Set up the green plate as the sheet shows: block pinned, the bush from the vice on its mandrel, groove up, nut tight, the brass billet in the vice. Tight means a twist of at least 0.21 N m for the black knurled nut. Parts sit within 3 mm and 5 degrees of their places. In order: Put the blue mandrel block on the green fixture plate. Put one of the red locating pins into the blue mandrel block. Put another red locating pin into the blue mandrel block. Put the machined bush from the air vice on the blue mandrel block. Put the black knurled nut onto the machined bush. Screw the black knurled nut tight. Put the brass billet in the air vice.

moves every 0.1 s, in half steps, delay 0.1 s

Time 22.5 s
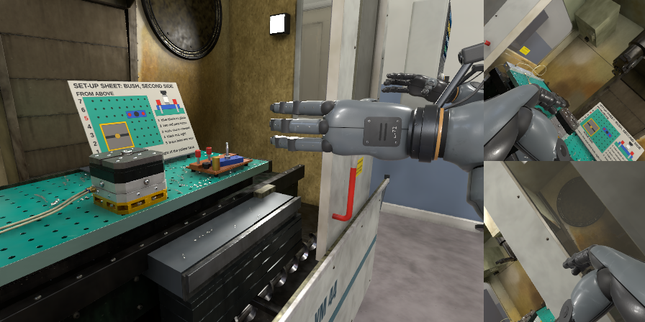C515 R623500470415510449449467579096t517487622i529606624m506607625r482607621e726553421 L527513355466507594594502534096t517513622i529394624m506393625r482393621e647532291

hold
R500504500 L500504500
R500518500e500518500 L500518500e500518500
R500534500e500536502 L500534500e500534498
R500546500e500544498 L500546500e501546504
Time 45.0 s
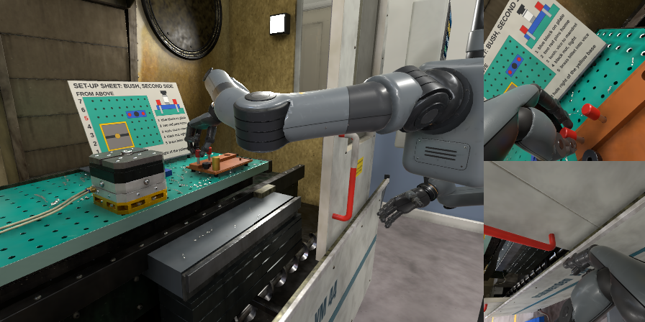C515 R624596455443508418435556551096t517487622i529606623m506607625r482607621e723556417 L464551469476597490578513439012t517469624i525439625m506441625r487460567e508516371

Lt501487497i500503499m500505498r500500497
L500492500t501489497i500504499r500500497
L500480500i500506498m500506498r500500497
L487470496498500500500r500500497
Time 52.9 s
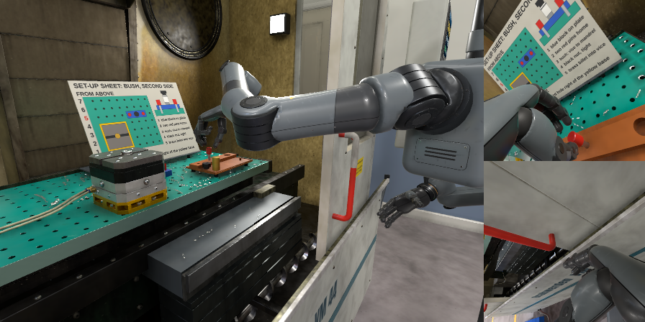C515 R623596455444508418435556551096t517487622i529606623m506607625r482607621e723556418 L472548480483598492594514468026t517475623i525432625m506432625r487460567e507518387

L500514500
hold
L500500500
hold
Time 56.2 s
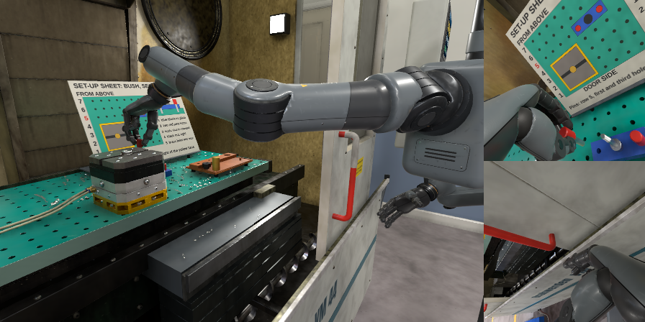C515 R623596455444508418435556551096t517487622i529606623m506607625r482607621e723556417 L426540446486599491594511468009t517467623i525440624m506441624r486457556e508511371

L502550500
L502534500
L500516500
hold
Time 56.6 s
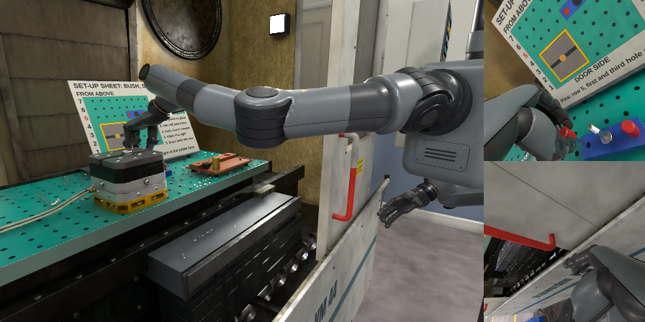C515 R623596455443508418435557551096t517487622i529606623m506607625r482607621e723556417 L426549445485599491594511468009t517467623i525440624m506441624r486457556e508514370

hold
L500504500504500497500
L498510500505500495500
L498512500
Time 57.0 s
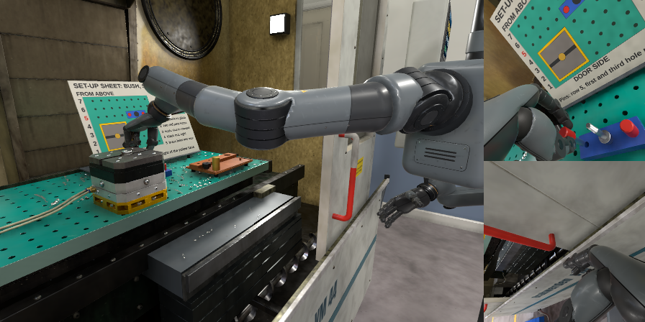C515 R624596455443508418435556551096t517487622i529606623m506607625r482607621e723556417 L426550446487599493594510469009t517467623i525440624m506441624r486457556e508514370

L498510500502500498500
L500508500
L502508500
hold
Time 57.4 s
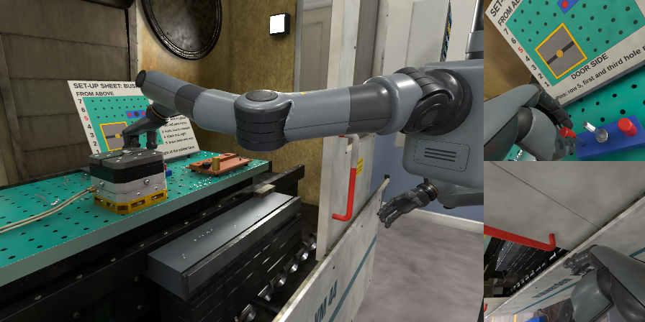C515 R623596455443508418435556551096t517487622i529606623m506607625r482607621e723556417 L426553446488599494595509469009t517467623i525440624m506441624r486457556e508515370

hold
hold
L500502500
L500506500
L500510500
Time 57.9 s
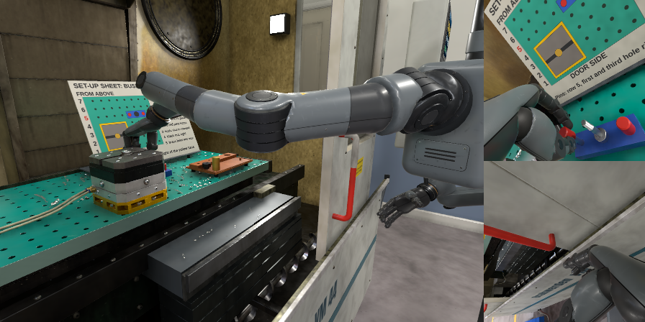C515 R623596455443508418435556551096t517487622i529606623m506607625r482607621e723556417 L426553446488599494594509469009t517467623i525440624m506441624r486457556e508515370

L502510500i499508497
L502510500
L502510500
L500510498
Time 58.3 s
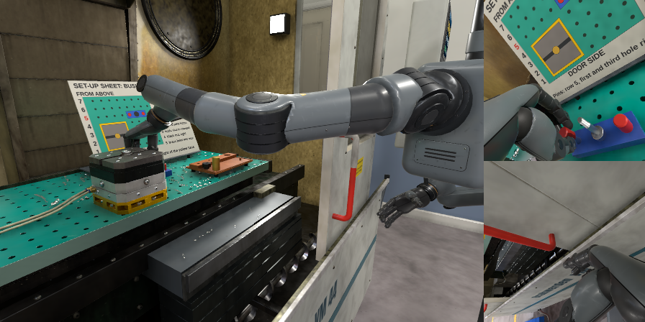C515 R623596455443508418435557551096t517487622i529606623m506607625r482607621e723556417 L426555446488599494594509469009t517467623i525440624m506441624r486457556e508516369

L500510500
L500510500
L500510500
L500510500
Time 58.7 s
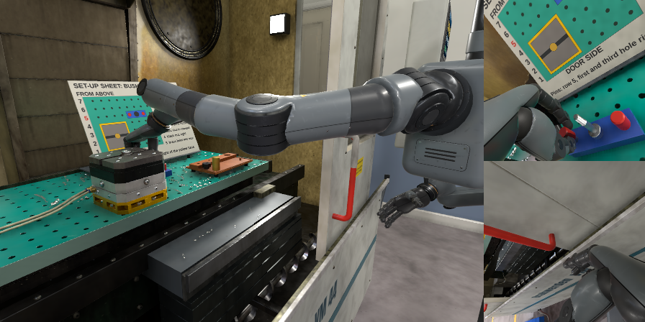C515 R624596455443508418435556551096t517487622i529606623m506607625r482607621e723556417 L426558445488599494594509469009t517467623i525441624m506441624r486457556e509517369

L502510500e502510500
L500508500
L500508500
L500508500
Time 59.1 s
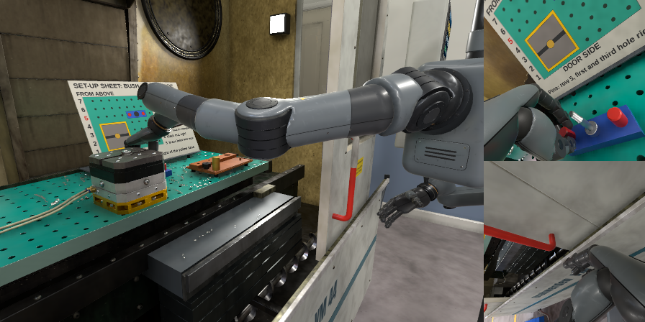C515 R624596455443508418435557551096t517487622i529606623m506607625r482607621e723556417 L426560445488599494594509469009t517467623i525441624m506441624r486457556e509518369

hold
hold
Lt501493498i500504499m500503499
Lt500501500i500501500m500501500
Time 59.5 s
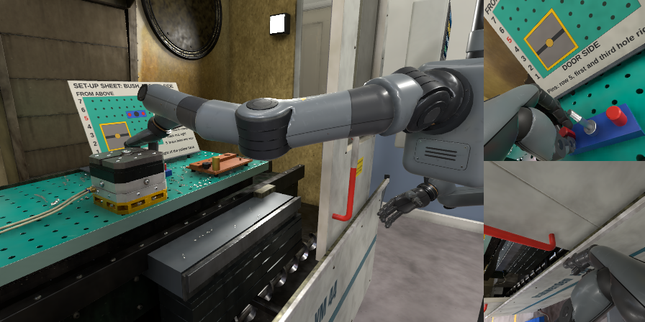C515 R624596455443508418435556551096t517487622i529606623m506607625r482607621e723556417 L426561445488599494594510469009t517467623i525441624m506441624r486457556e509518369

Li500499500m500499500
Lt500501500i500498500m500498500
Lt500502500i500498500m500498500
Lt500503500i500497500m500497500
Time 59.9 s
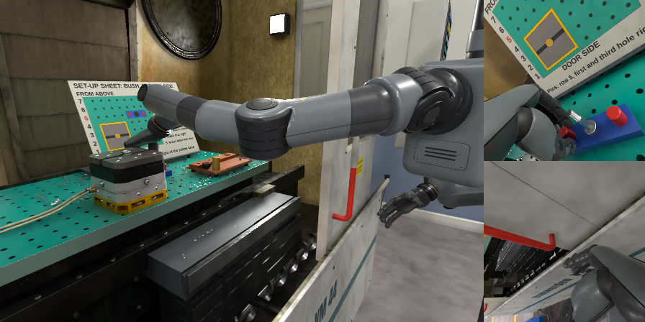C515 R624596455443508418435556551096t517487622i529606623m506607625r482607621e723556417 L426561445488599494594509469013t517469623i525439624m506440624r486457556e509518369

Lt500507500i501494500m500492500r500502504
Lt500508500m500493500r500503506
Lt500509500r500502507
Lt500502500i500498500r500501506
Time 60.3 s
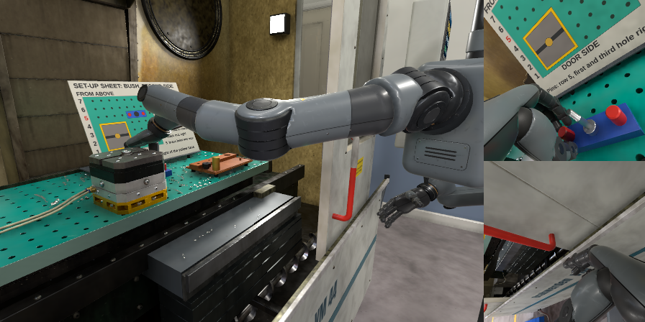C515 R623596455443508418435556551096t517487622i529606623m506607625r482607621e723556417 L426561445488599494594509469026t517475623i525433624m506432624r487460561e509519369

L500492500t500499500r500500504
L500484500
L502470500502498500500
L502454500502496498500
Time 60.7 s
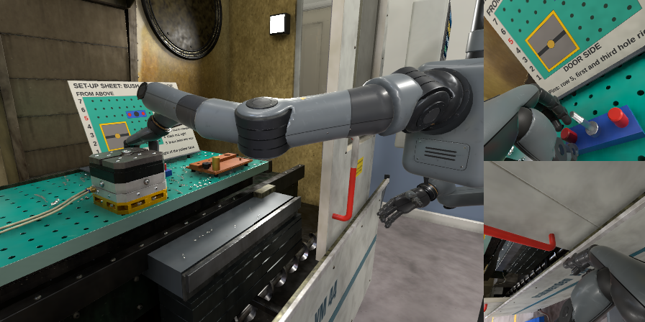C515 R623596455443508418435556551096t517487622i529606623m506607625r482607621e723556417 L426559445488599494595509469028t517476623i525431624m506431624r487460566e509518369

L500446500501492496500
L500446500503490495500
L500454500503490495500
L500468498501492496500
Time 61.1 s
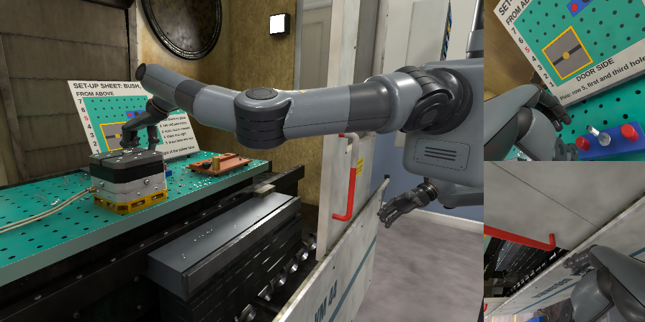C515 R624596455443508418435556551096t517487622i529606623m506607625r482607621e723556417 L426548446491600496596508475028t517476623i526431624m506431624r487460566e508514371

L500482498502496498500
hold
hold
hold
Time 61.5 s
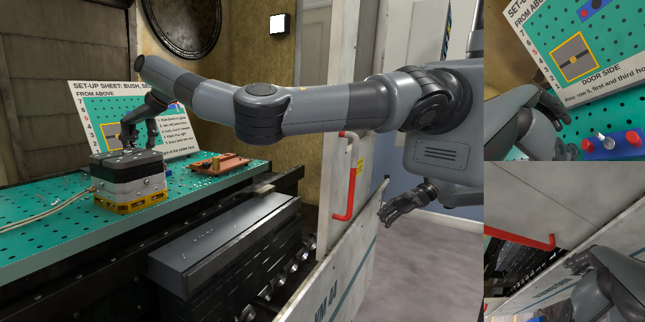C515 R623596455443508418435556551096t517487622i529606623m506607625r482607621e723556417 L426544445493600497597506478028t517476623i525431624m506431624r487460566e508512372

Lt500500501i500498501m500501500
Lt500508502i501489502m500507496
Lt500521502i502477502m500521478
Lt500531499i503470499m500522463
Lt500528497i502476497m500512462
Lm500504475
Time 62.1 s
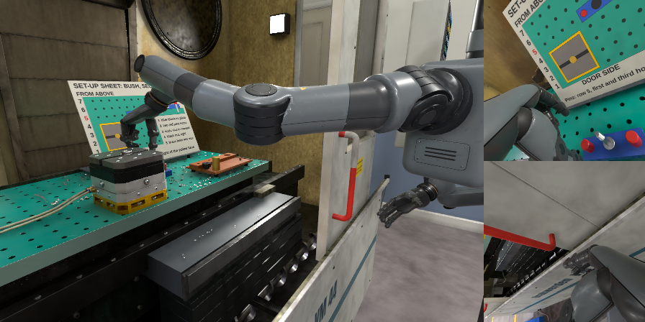C515 R623596455443508418435556551096t517487622i529606623m506607625r482607621e723556417 L426544445493600497597506477049t517496625i528407627m506452601r487460566e508512372

Lm500501489
Lm500501496
Lm500500498
Lm500500499
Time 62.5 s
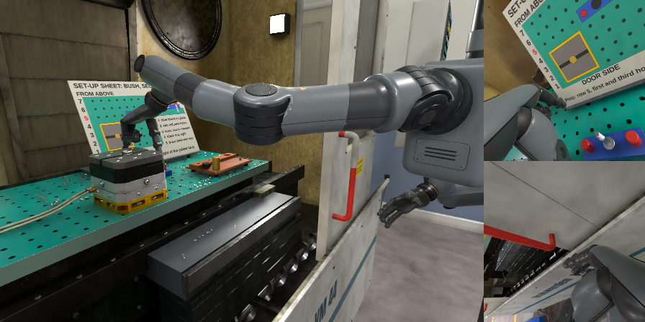C515 R623596455443508418435556551096t517487622i529606623m506607625r482607621e723556417 L426544445493600497597506477070t517513622i529396624m506456575r487460566e508512372

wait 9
L500484500500498500500t500493502i500502501
L500468500t500487502i499507501
L501454494500498498500t500484499i499512501
L502450486502496498500t500488495i499512498
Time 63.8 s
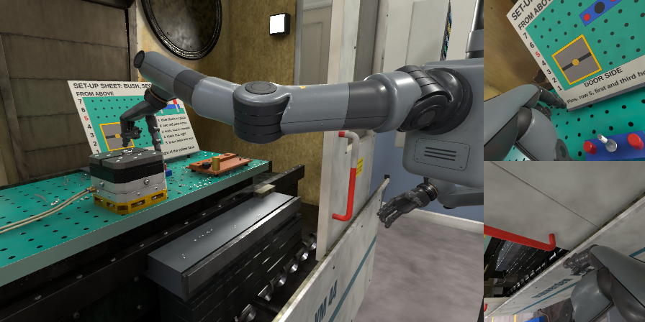C515 R623596455443508418435557551096t517487622i529606623m506607625r482607621e723556417 L426542445493600497597506478066t517509623i529397625m506456575r487460566e507511372

L502460473502496498500t500490490i499510494e502490488
L505478463502496498500t500489486i499511488
L504492457t500489489i499511486
L504498455500498498500t500490494i499510490
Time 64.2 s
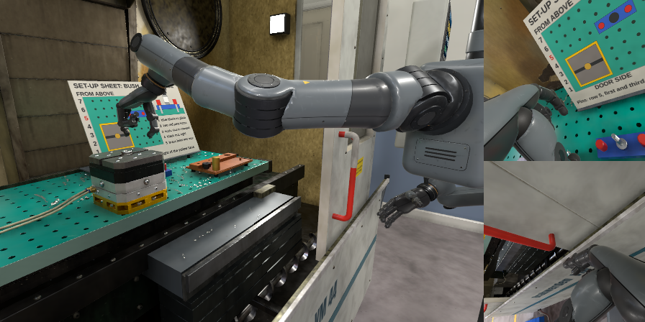C515 R624596455443508418435556551096t517487622i529606623m506607625r482607621e723556417 L427533441494600497598505481039t517491616i527414621m506456575r487460566e508508369

L506500455500498498500t500499500i500499500
L506500455t501496499i500504499m500500499
L506500455502498498500t500499499i500502498m500501500
L504500455502496498500t500497499i500502498m500501500
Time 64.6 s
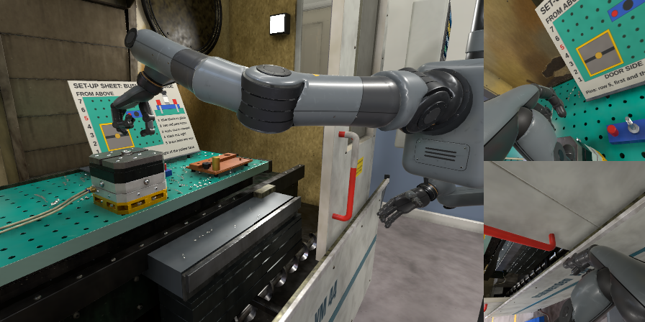C515 R623596455444508418435557551096t517487622i529606623m506607625r482607621e723556418 L428533430495600498598504483025t517481609i527423611m506456575r487460566e511505360

L504500455i500503500m500500501
L506500455500498498500i500503499m500499499
L506500457500498498500t500501500i500502500m500499500e520482467
L504500457502496498500t500500499i500502500
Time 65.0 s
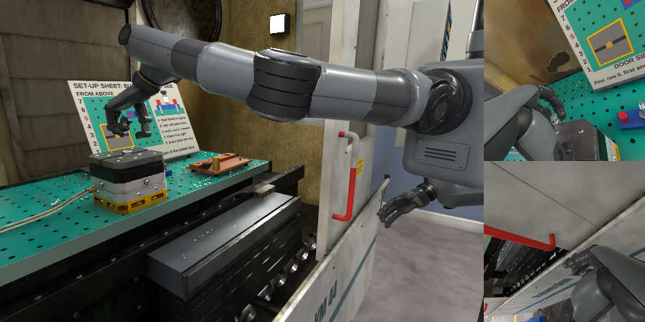C515 R623596455444508418435557551096t517487622i529606623m506607625r482607621e723556418 L429533420496600498599503485019t517478608i526428609m506456575r487460566e515500352

L504506457t501496499i500505499m500500498r500500498
L505510461t500499500i500501500m500501500r500500501
L504516471m500500501r500500501
L502520484500498500500i500498501
